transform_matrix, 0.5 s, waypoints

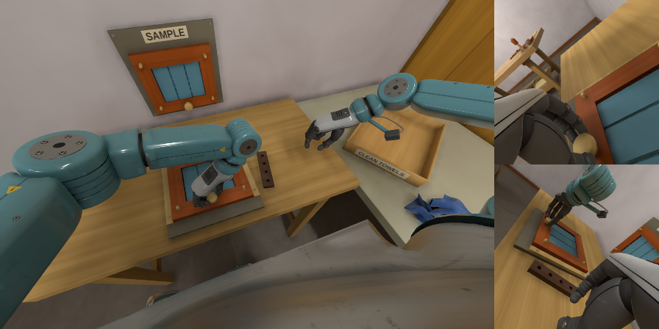R 390 -338 986, 5 13 -99, 41 90 14, 13, tips 15 27 125, 15 67 126, 6 43 74. L 360 3 924, 0 0 -100, 28 -96 0, 23, tips 15 -27 124, 24 -65 125, 7 -65 125. Base. Camera 119 -24 1403, 54 -19 -82, -33 -94 0
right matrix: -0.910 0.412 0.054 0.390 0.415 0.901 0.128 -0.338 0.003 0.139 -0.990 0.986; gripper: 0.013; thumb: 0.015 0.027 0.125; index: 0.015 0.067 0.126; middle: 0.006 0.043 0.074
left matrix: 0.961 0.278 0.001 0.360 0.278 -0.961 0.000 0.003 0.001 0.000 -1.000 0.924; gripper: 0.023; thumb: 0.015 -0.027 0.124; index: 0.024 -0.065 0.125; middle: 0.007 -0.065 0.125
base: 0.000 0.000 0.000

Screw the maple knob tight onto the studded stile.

right matrix: -0.910 0.412 0.055 0.390 0.415 0.901 0.127 -0.338 0.003 0.138 -0.990 0.986; middle: 0.006 0.043 0.073
left matrix: 0.699 -0.715 0.001 0.361 -0.715 -0.699 -0.002 0.003 0.003 0.001 -1.000 0.923; gripper: 0.008; thumb: 0.016 -0.044 0.119; index: 0.022 -0.059 0.123; middle: 0.006 -0.059 0.123
